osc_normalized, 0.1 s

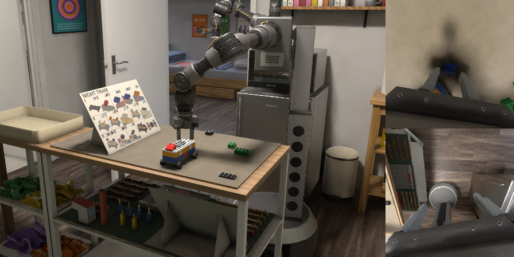R 404 -216 351, 0 0 -100, 0 -100 0, 110. L 395 593 55, 0 0 -100, -87 -49 0, 47. Base. Camera -14 2231 637, 21 -93 -29, -97 -22 0

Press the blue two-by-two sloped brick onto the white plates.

[0.000, 0.000, 0.000, 0.000, 0.000, 0.000, -1.00, -0.003, -0.001, -0.028, 0.002, -0.006, -0.007, 0.15, 0.000, 0.000, 0.000]
